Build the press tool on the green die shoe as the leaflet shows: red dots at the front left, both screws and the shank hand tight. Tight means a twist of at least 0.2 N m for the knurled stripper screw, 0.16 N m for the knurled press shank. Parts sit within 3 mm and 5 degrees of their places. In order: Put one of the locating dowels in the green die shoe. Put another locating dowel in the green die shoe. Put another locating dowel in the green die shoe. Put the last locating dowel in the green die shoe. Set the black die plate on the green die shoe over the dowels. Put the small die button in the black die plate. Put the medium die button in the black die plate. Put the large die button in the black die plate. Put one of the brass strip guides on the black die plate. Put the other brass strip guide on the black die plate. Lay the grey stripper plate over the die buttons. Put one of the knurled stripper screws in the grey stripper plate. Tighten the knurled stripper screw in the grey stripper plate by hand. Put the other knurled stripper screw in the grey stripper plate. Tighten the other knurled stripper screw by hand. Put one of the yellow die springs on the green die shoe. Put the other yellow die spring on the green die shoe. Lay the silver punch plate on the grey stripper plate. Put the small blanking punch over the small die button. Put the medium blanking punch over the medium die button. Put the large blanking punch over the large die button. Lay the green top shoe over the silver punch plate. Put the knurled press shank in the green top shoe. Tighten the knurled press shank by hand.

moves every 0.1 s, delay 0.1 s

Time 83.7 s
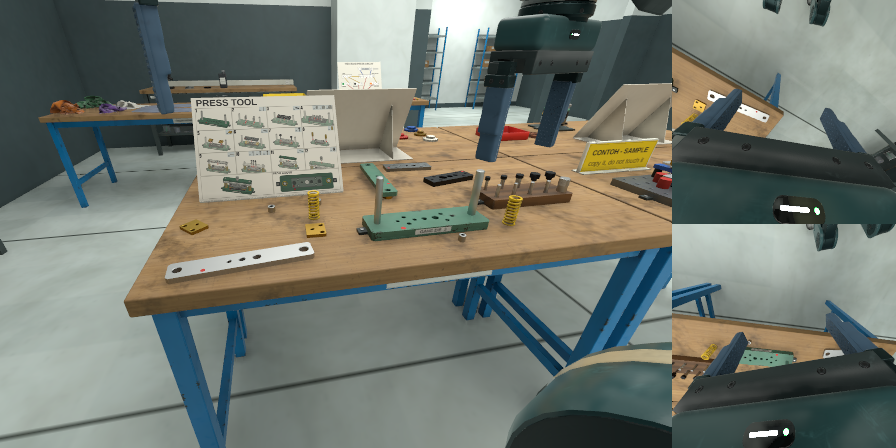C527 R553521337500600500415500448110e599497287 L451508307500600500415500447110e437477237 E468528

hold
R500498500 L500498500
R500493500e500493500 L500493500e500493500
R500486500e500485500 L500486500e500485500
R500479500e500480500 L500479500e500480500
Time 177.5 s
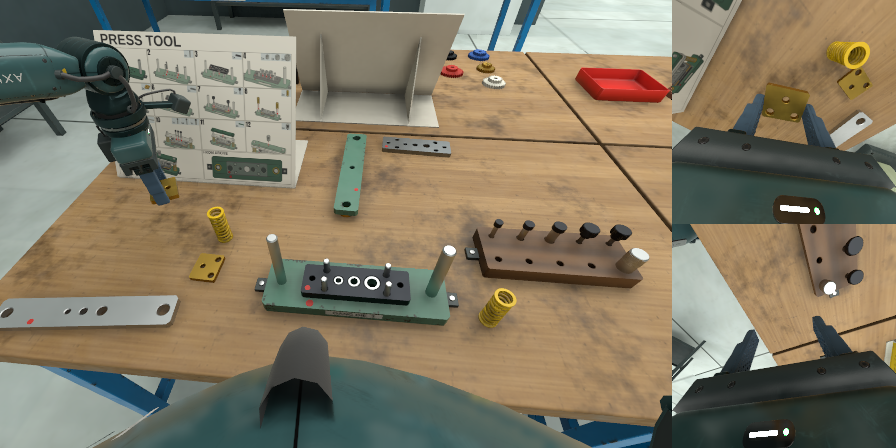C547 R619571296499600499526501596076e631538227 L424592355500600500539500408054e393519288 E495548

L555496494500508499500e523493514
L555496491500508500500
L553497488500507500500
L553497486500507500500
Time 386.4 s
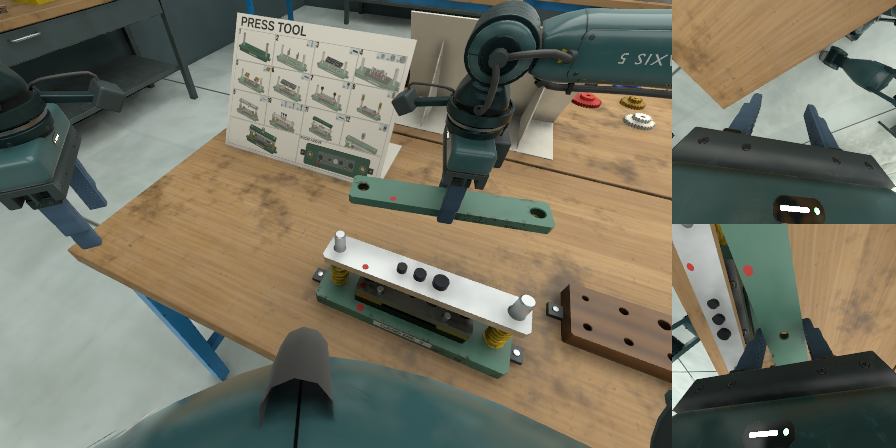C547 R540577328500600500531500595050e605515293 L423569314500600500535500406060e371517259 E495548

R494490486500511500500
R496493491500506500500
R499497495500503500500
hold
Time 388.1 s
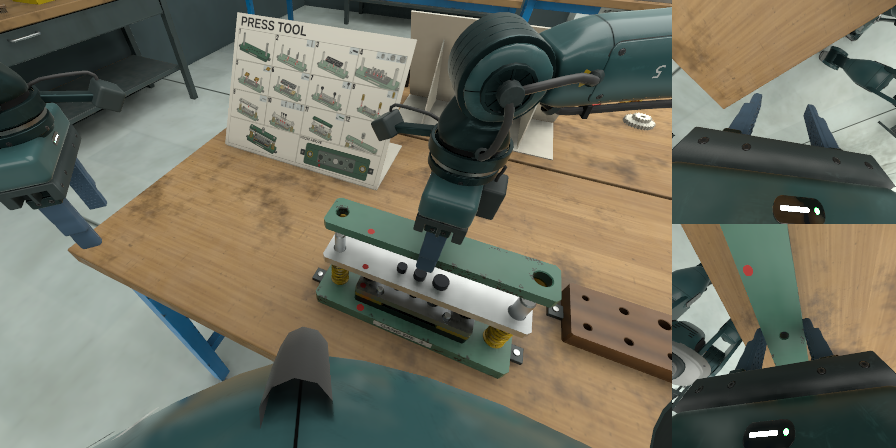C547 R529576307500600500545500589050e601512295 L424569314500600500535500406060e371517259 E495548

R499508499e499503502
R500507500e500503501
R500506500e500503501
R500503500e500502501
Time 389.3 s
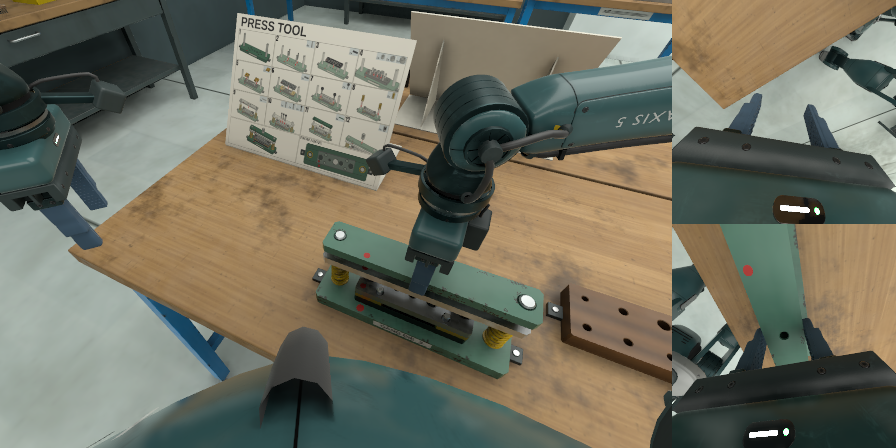C547 R529586306501600500545500589050e601516296 L423570314500600500535500406060e371517259 E495548

hold
hold
R500502500500500500510
hold
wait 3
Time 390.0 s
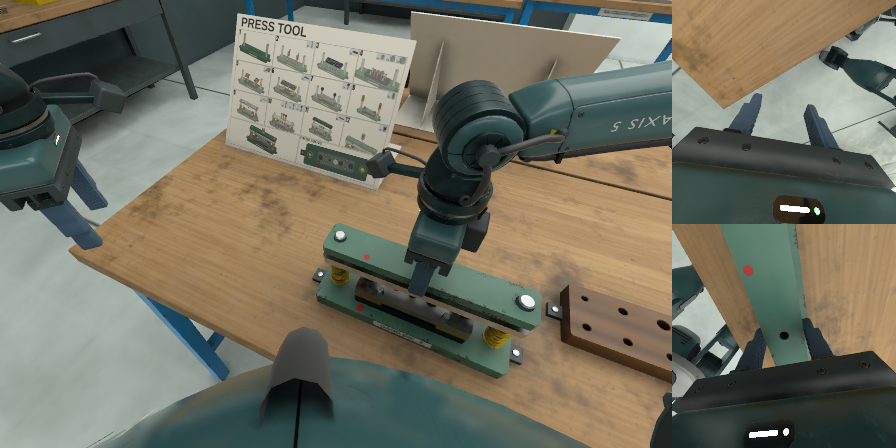C547 R529586306500600499545500589050e601517297 L423570314500600500535500406060e371517259 E495548

hold
hold
hold
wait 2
R500493500
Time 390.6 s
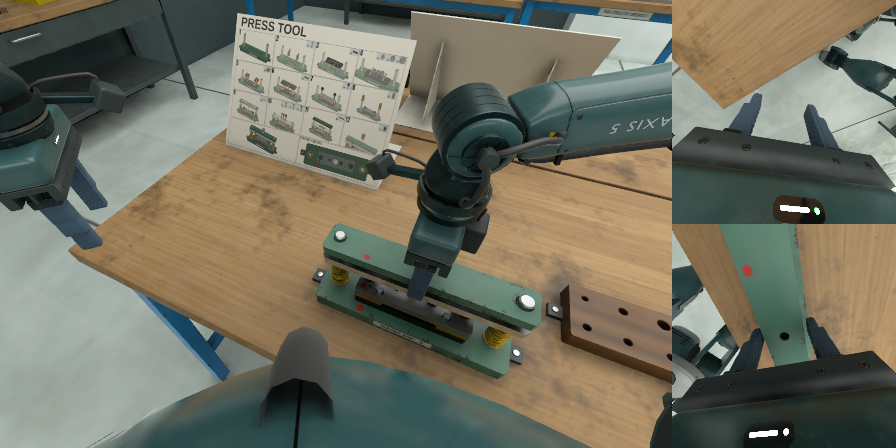C547 R529587306501600500545500589060e601517297 L423570314500600500535500406060e371517259 E495548

R500485500500500500483
R500475500
R502469499e503484492
R510474497500498500500
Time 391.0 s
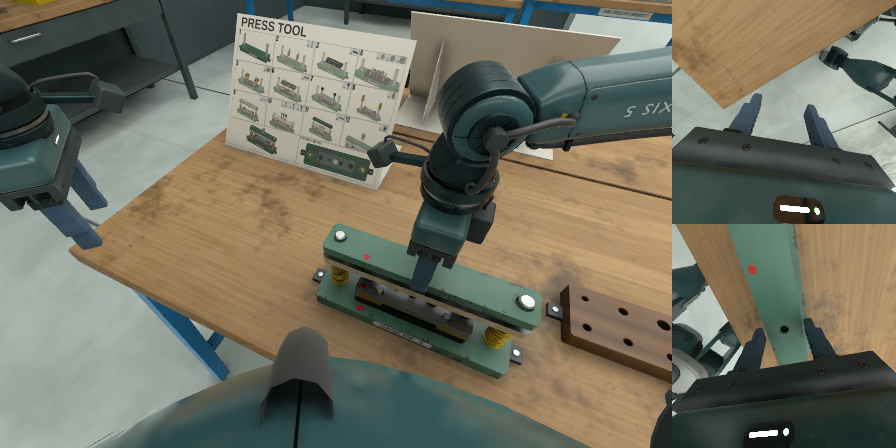C547 R529579306500600500545500589045e602513294 L423570314500600500535500406060e371517259 E495548

R520484494500496500500
R532495491499493500500
R541502489500491500500
R547507487500491500500
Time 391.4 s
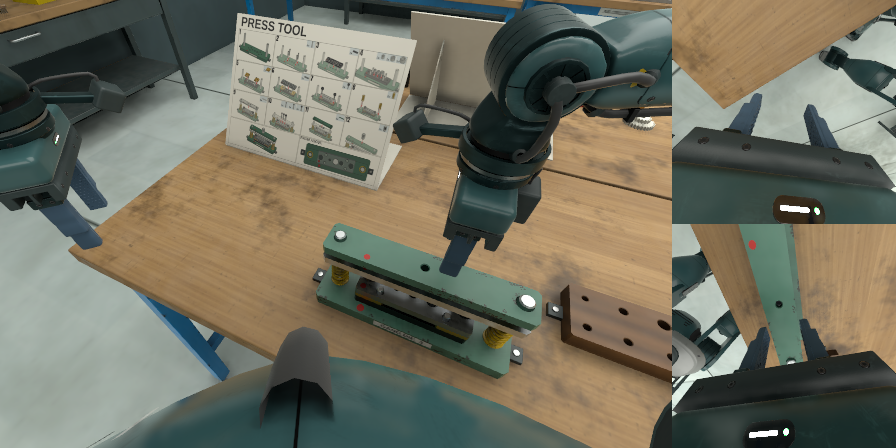C547 R539573303500600499538501593043e614515283 L424570314500600500535500406060e371517259 E495548

R549507486500491499500
R549507486499490499500
R549507486500490499500
R550507486500490500500
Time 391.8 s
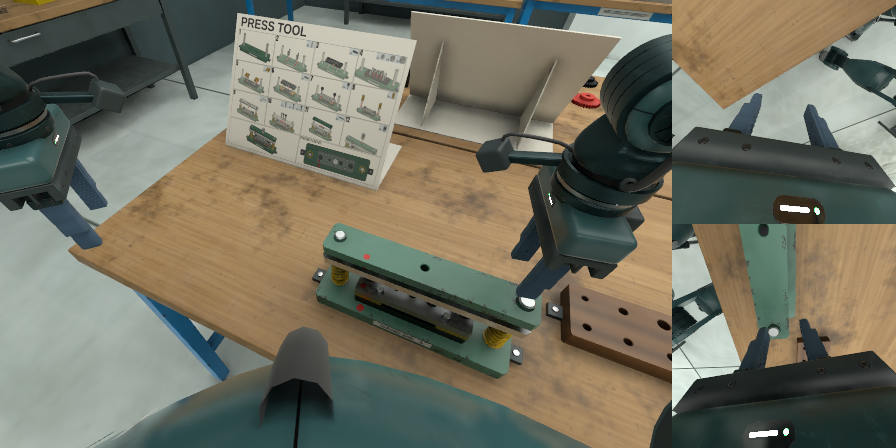C547 R560576296499600499524501597043e628527260 L423569314500600500535500406060e371517259 E495548

R551507486500489500500
R551507486500490499500
R551508486500490499500e500530442
R550507486499490499500e496528447
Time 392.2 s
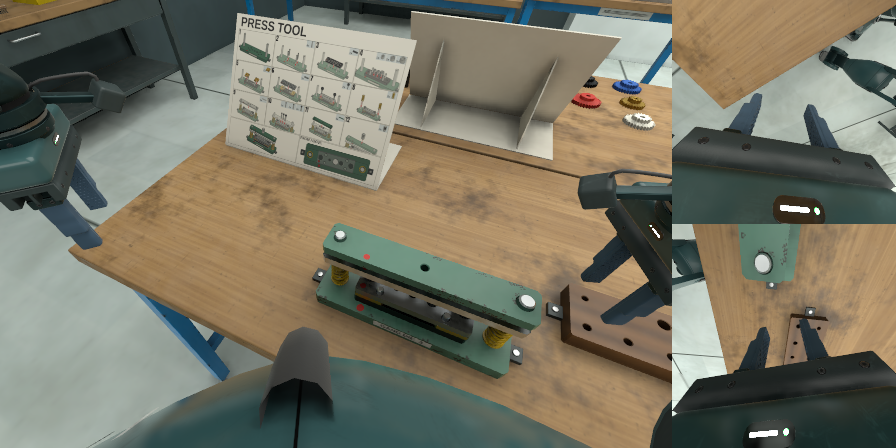C547 R581580289498600499509501600043e632540233 L423569314500600500535500406060e371517259 E495548

R549507487499490499500e493517453
R550508487500490499500e491502453
R550508486500490499500e490491456
R551507486500490499500e489488465
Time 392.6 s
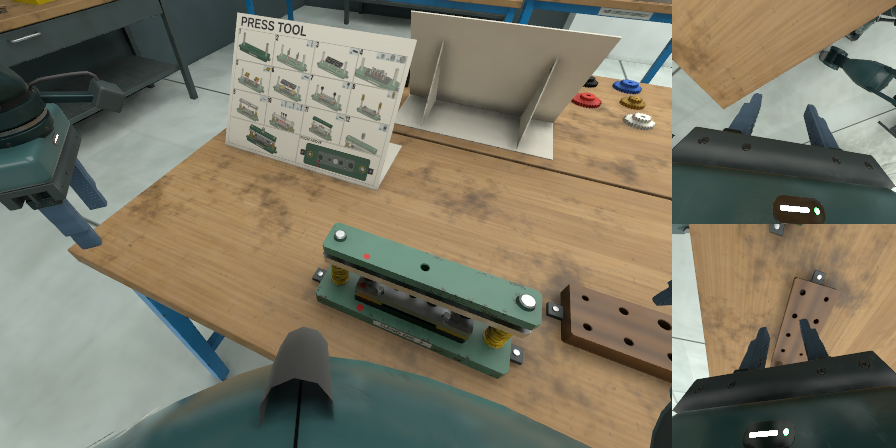C547 R600583283498600499495501600043e629544217 L423569314500600500535500406060e371517259 E495548

R551507487500489499500e490489471
R551507487500489499500e491494477
R549506487500490499500e493498484
R544505488500491500500e495500490
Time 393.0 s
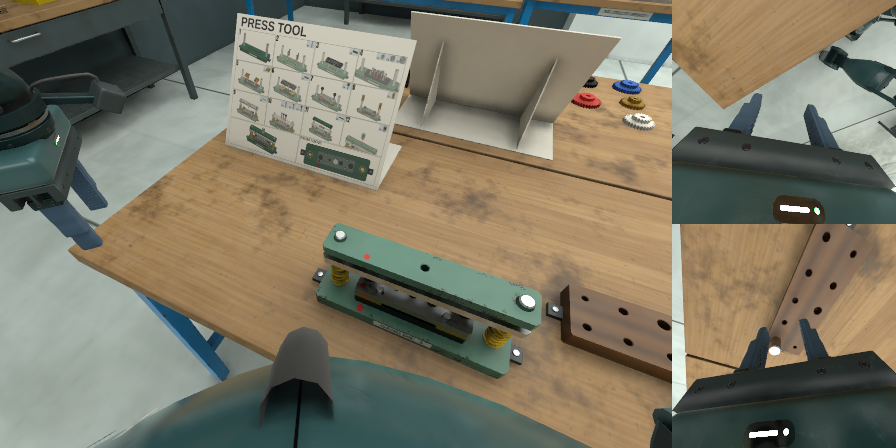C547 R624586276498600500478500598043e623540202 L423569314500600500535500406060e371517259 E495548

R538506489500493500500e496502493
R526512493500495499500
R514517497500497499500
R505518499
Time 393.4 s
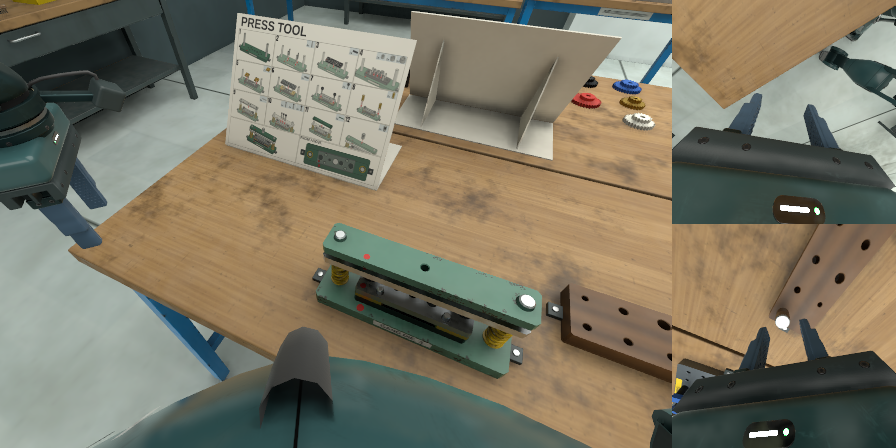C547 R638591272498600500469500595043e622540200 L423569314500600500535500406060e371517259 E495548

R501515500
R500509500
hold
hold
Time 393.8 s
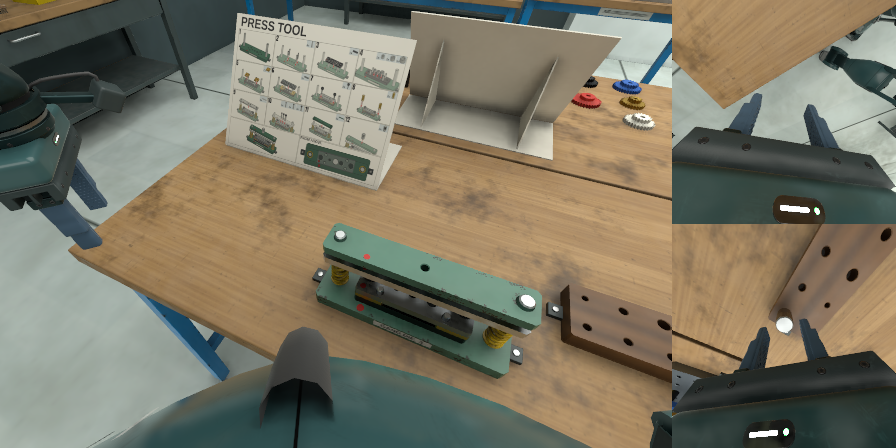C547 R639596271499600499468500595043e622540199 L423569314500600500535500406060e371517259 E495548

hold
hold
R500504500
R499509500
R499515500e500505501
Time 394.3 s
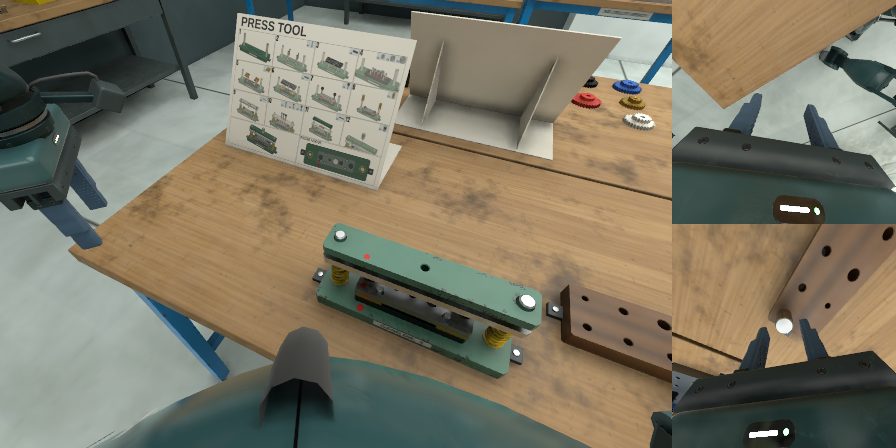C547 R639598271499600500469500595043e622540199 L423569314500600500535500406060e371517259 E495548

R500518500
R501515501
R500509500
R499504500
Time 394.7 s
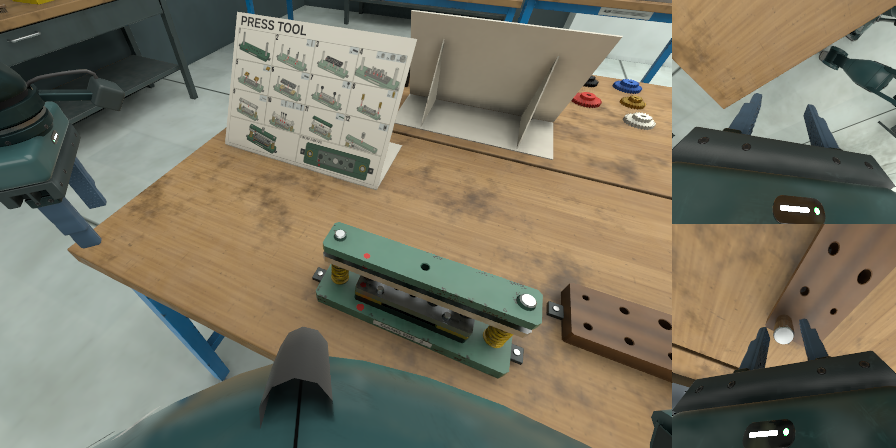C547 R639603271499600499468500595043e622541200 L423569314500600500535500406060e371517259 E495548

R500501500
hold
R500500500500500500460
R500500500500500500460
R500500500500500500460
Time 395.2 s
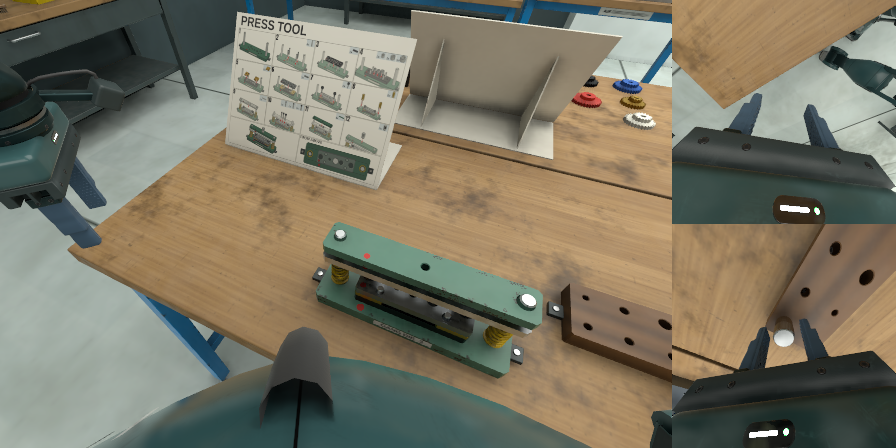C547 R639604271499600499468500595040e622541200 L423569314500600500535500406060e371517259 E495548

hold
hold
hold
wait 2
R500493500
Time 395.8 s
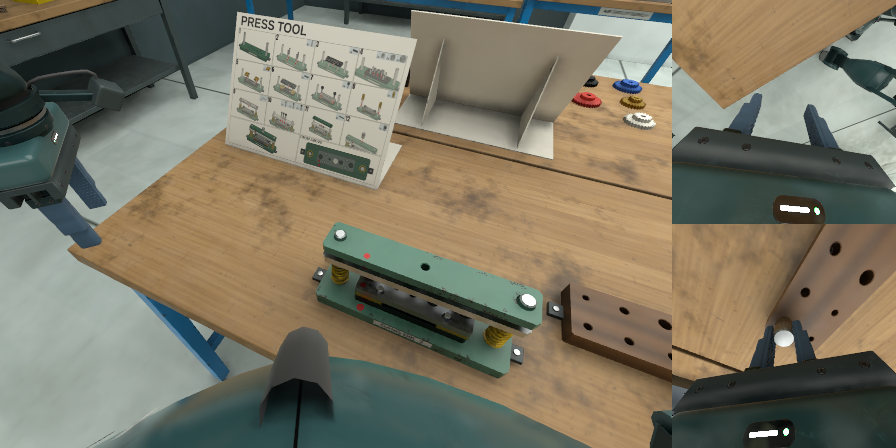C547 R639604271499600499468500595024e622541200 L424569314500600500535500406060e371517259 E495548

R500485500
R498473500500499500500e499499498
R495466501500498500500e500499500
R487471504500493500500e501499501
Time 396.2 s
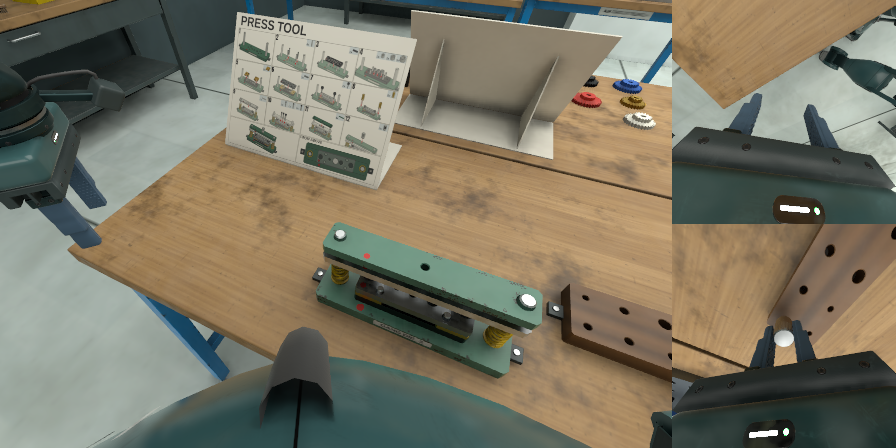C547 R638596271499600500468500595024e622541199 L423569314500600500535500406060e371517259 E495548

R477482507500487500500
R470488509500484500500
R467491509500483500500
R467492509500481500500e505499511
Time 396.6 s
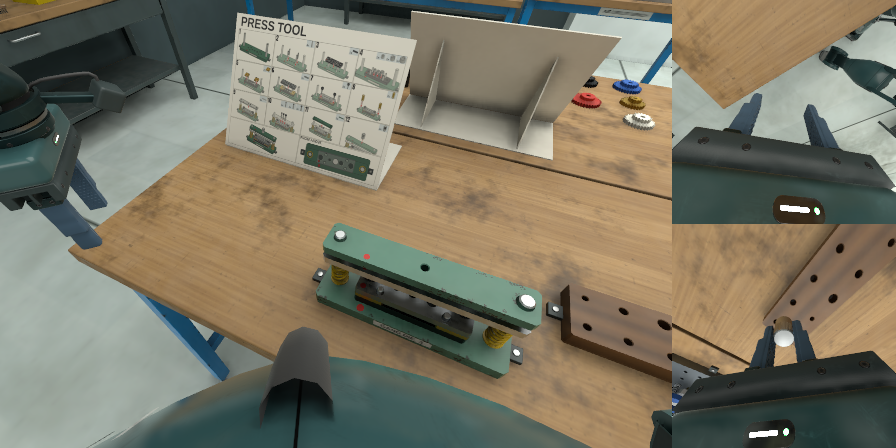C547 R628588275499600500450500587024e623539201 L423569314500600500535500406060e371517259 E495548

R466492509500481500500e505502513
R466491510500482500500e507500515
R466491510500482500500e508497517
R465492509499481501500e508499522
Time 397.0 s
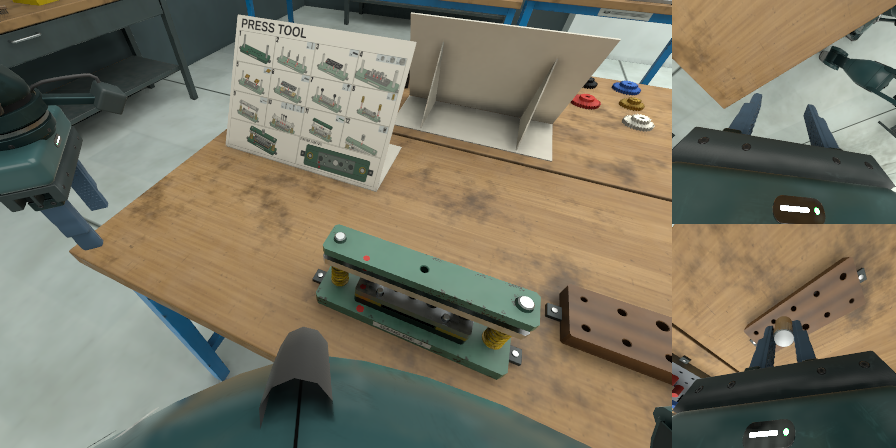C547 R613584279500600500428500570024e626539208 L423569314500600500535500406060e371517259 E495548

R466490511500481501500e508497525
R466492510500481500500e509496525
R466492510500482500500e508496530
R466491510500482500500e507496533
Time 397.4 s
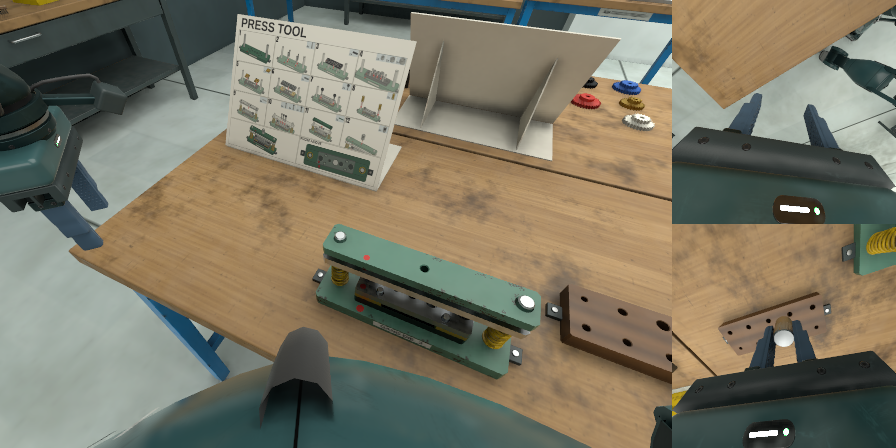C547 R599580284500600500411500546024e630538220 L423569314500600500535500406060e371517259 E495548

R467491510500482501500
R466492509500481501500
R465492509500481500500
R466491510500481500500
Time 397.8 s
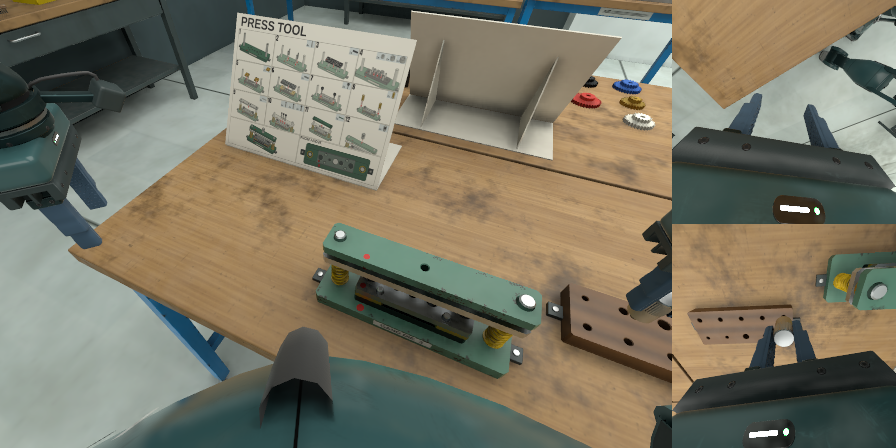C547 R584577289499600499402500520024e632535236 L423569314500600500535500406060e371517259 E495548

R466491510500482500500
R466491510500482500500
R466492510500482501500
R466492510500481501500
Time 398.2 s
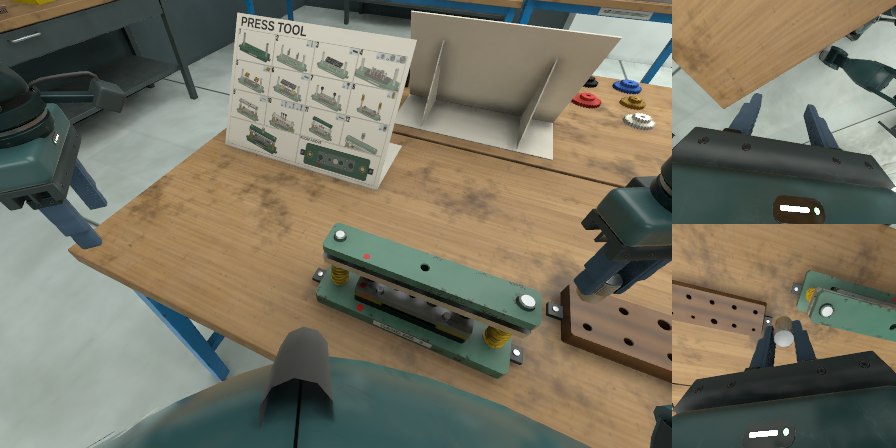C547 R571573293500600499400500496024e631532251 L423569314500600500535500406060e371517259 E495548

R465491509500481500500e485488544
R465491510500481500500e481486543
R466491510500482500500e479487540
R466492510500482500500e477488538
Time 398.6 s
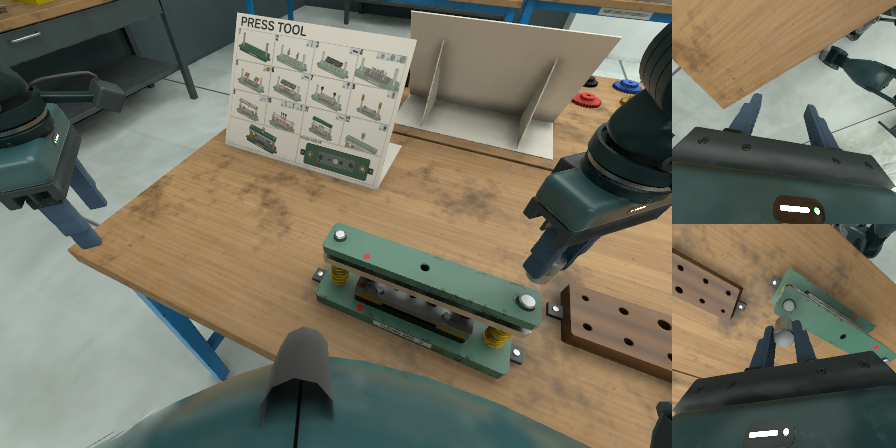C547 R556570297500600499405500468024e624527270 L424569314500600500535500406060e371517259 E495548

R466491510500481501500
R466491509500481501500
R466492509500482500500
R469493509500484500500
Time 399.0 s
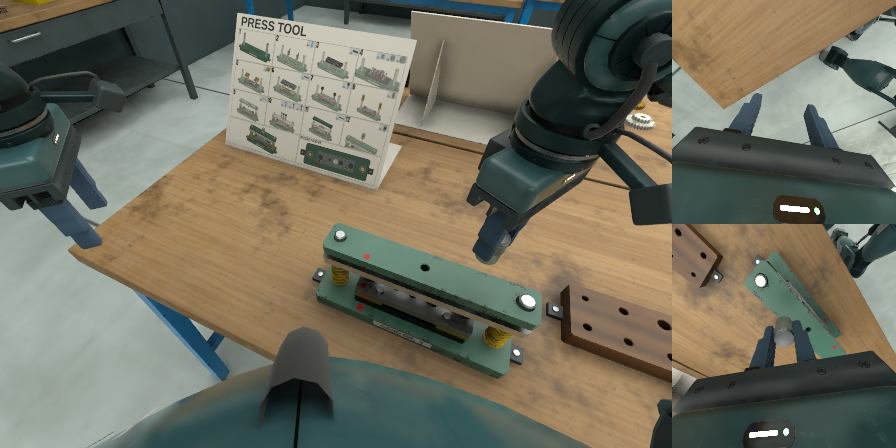C547 R540566303500600499420500440024e610521289 L423569314500600500535500406060e371517259 E495548

R473494508500485501500
R481502505500489501500
R489512503500494500500
R495516502500498500500
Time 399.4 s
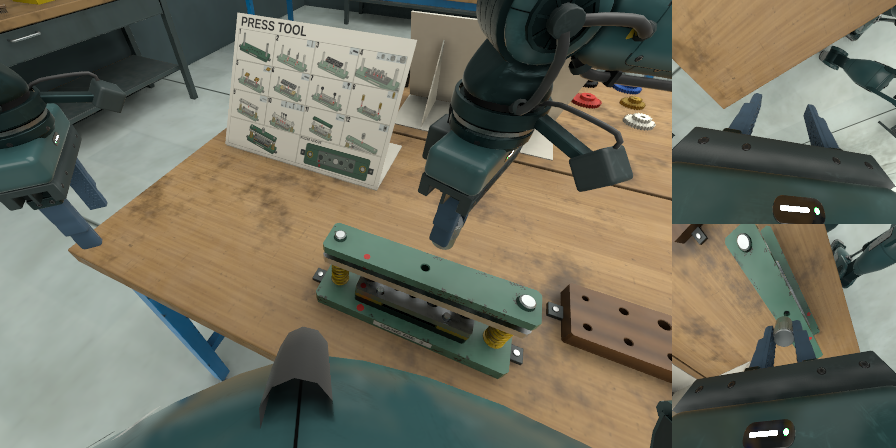C547 R530565306500600499433499426024e602521297 L424569314500600500535500406060e371517259 E495548

R499514501
R500508500
hold
R500500499
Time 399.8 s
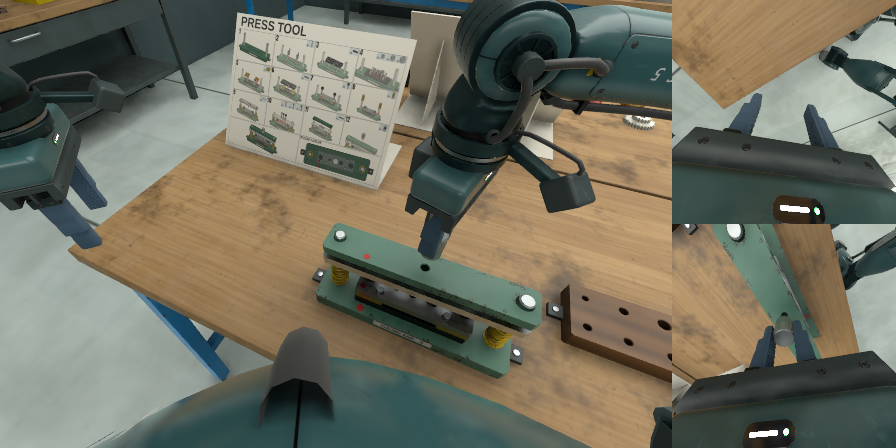C547 R529571306500600499433499425024e602523297 L423569314500600500535500406060e371517259 E495548

hold
hold
hold
R501504500
R501508500
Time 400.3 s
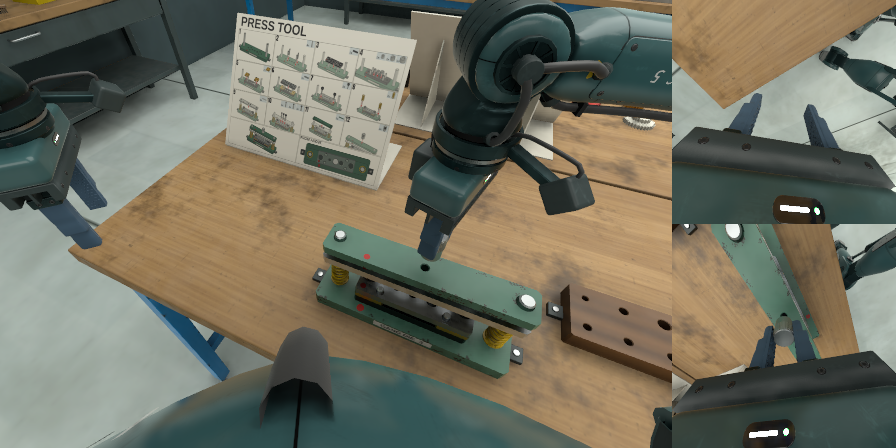C547 R529571306500600499433500425024e602524297 L423569314500600500535500406060e371517259 E495548

R500511499e500502500
R500511499
R500510500
R500508500
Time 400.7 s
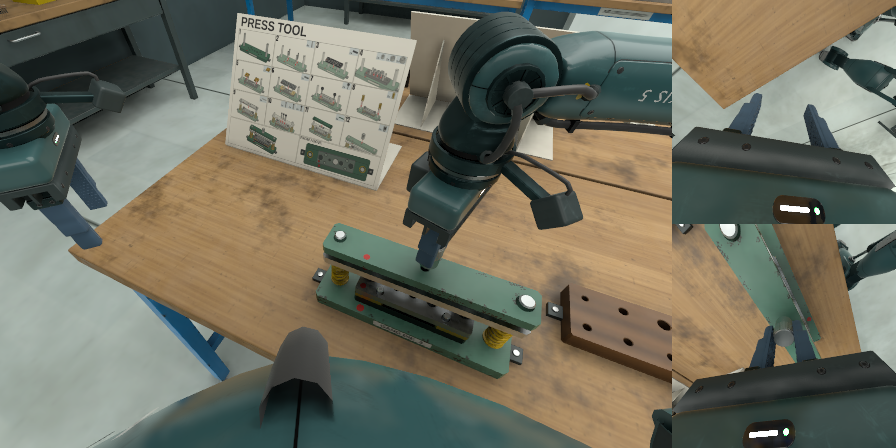C547 R529576306500600499433500425024e603526297 L424570314500600500535500406060e371517259 E495548

R500504500
hold
hold
R500502500500522500500
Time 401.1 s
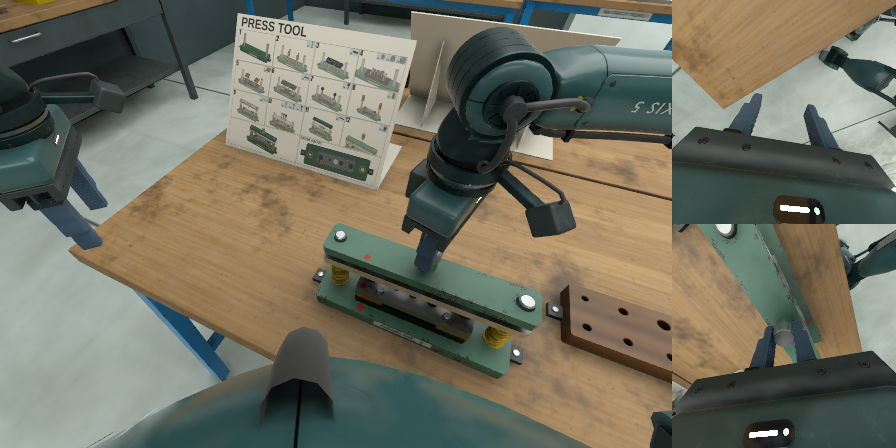C547 R529577306500600499433500425024e603526297 L424570314500600500535500406060e371517259 E495548

R500502500500545500500
R501502500500555500500e500496499
R501502500500556500500
R501502500500557500500
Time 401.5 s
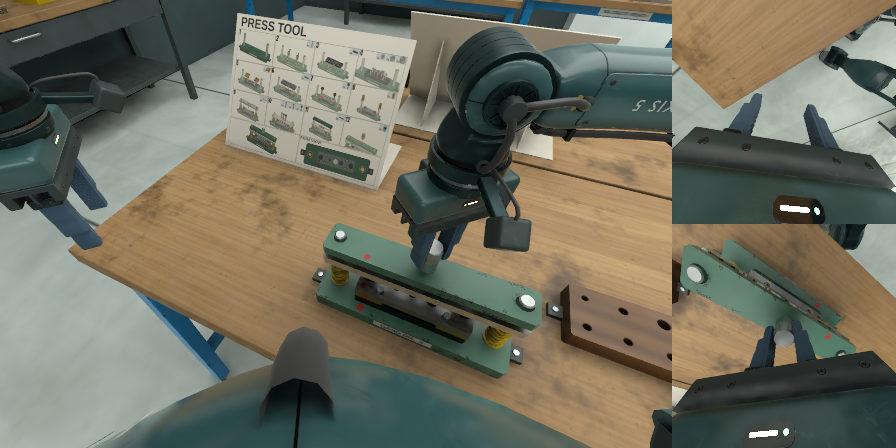C547 R529577306500600500401500489024e603524297 L424569314500600500535500406060e371517259 E495548

R501502500500557500500e500495499
R501502500500556500500
R501502499500557500500
R501502499500557500500e500496499
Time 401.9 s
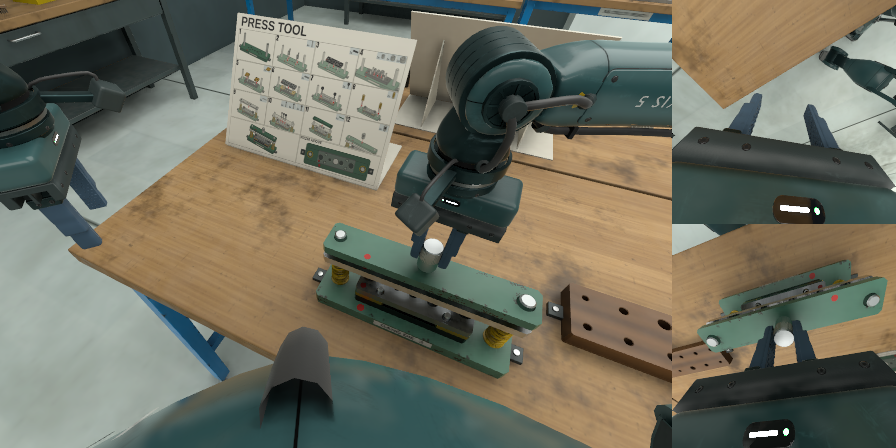C547 R529577306500600500425501566024e603523296 L424569314500600500535500406060e371517259 E495548

R501502499500556500500
R501502499500557500500
R501502499500557500500e500495499
R501502499500556500500
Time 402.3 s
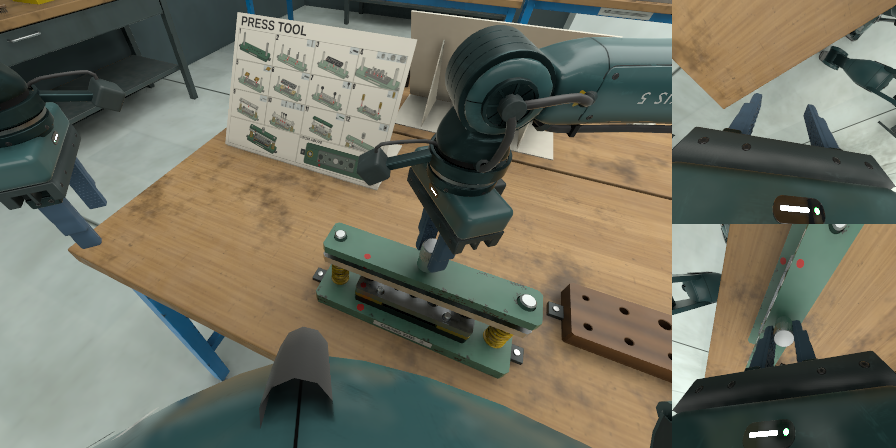C547 R529577306501600500499500600024e602521296 L424569314500600500535500406060e371517259 E495548

R501502499500557500500
R501502499500557500500e499495499
R501502499500557500500
R501502499500557500500
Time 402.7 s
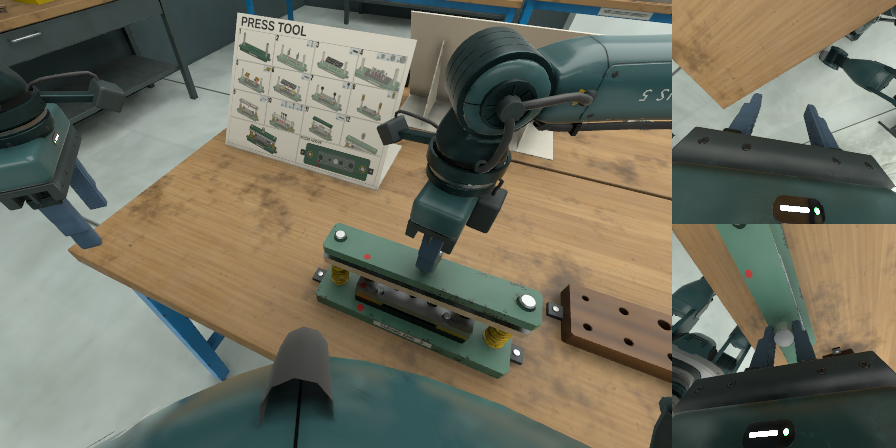C547 R529577306501600499573500568024e602519296 L424569314500600500535500406060e371517259 E495548

R501502499500557500500e501494498
R501502499500557500500
R501502499500556500500
R501502499500557500500
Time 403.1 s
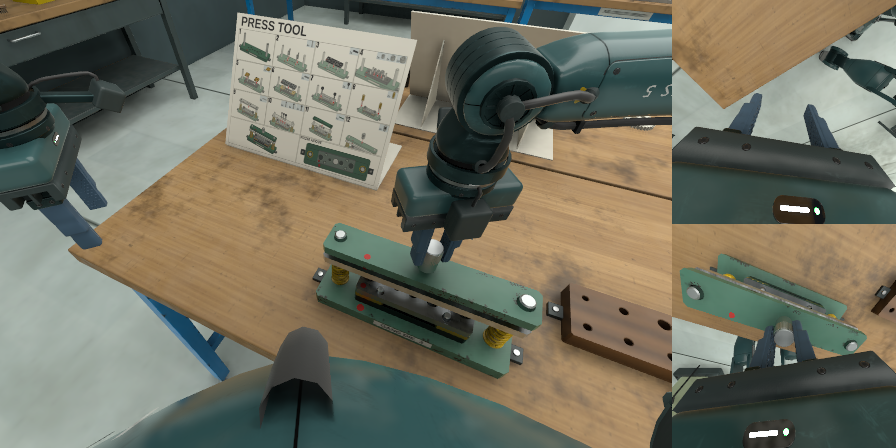C547 R529577306500600499600500492024e602516295 L424569314500600500535500406060e371517259 E495548

R501502499500557500500e498495499
R501502499500557500500
R501502499500556500500e499493498
R501502499500556500500
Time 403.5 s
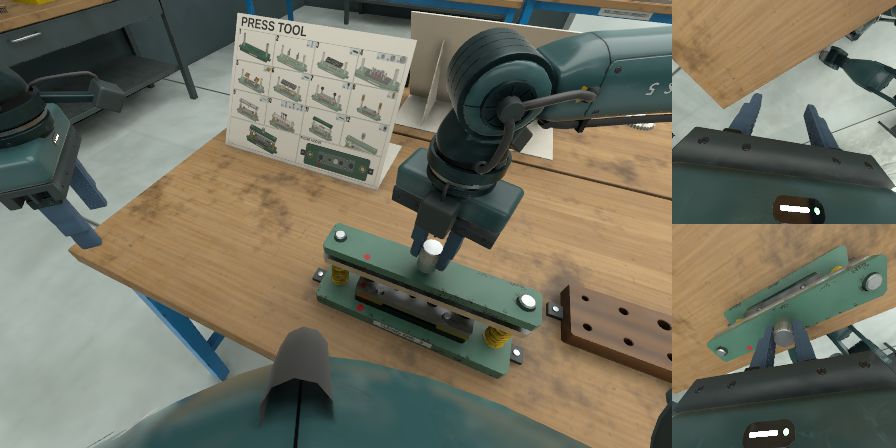C547 R529577306500600499569500427024e602515295 L424569314500600500535500406060e371517259 E495548

R501502499500551500500
R501502499500532500500
R501502499500512499500
hold
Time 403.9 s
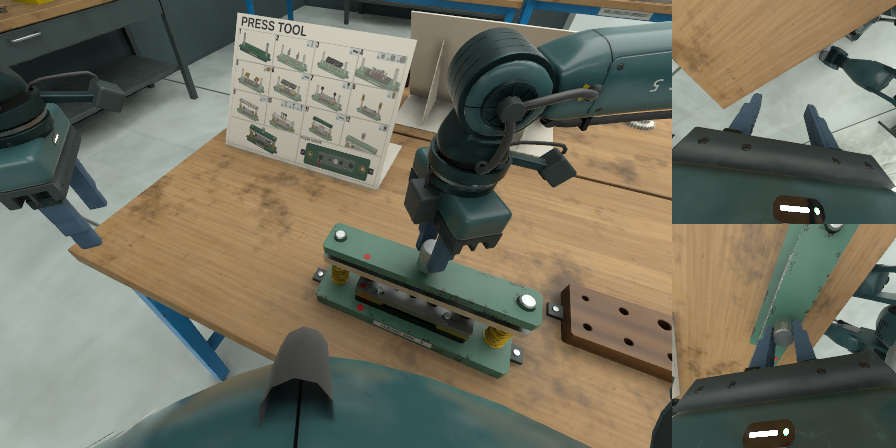C547 R529577306500600500517500401024e602513294 L424569314500600500535500406060e371517259 E495548

hold
R501502499499501500510
R501502499500501500507
hold
R500500500500500499500
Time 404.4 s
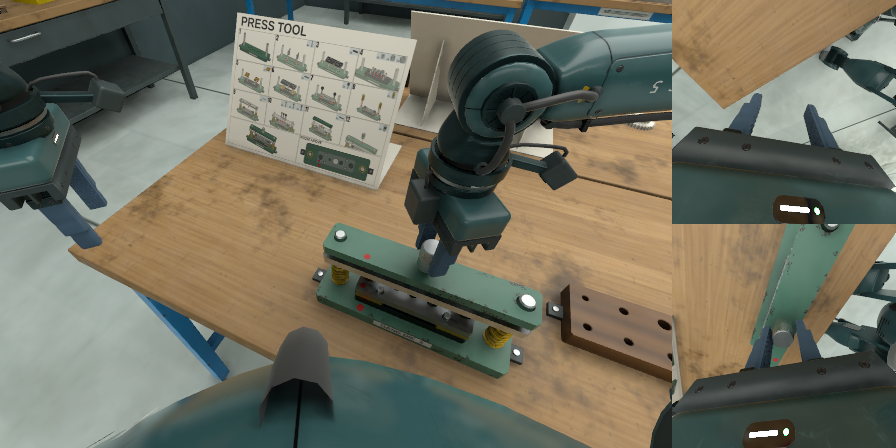C547 R529577306500600500516500401031e602513294 L423569314500600500535500406060e371517259 E495548

hold
hold
R500500500500496500500
R500500500500477500500
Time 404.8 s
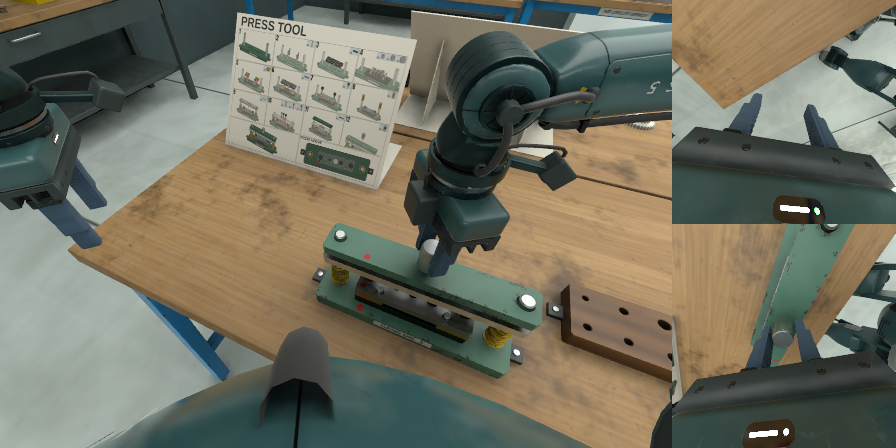C547 R529577306500600499516499401031e602513294 L424569314500600500535500406060e371517259 E495548

R500500500500457500500e502502500
R500500500500447500500
R500500500500445500500
R500500500499444500500
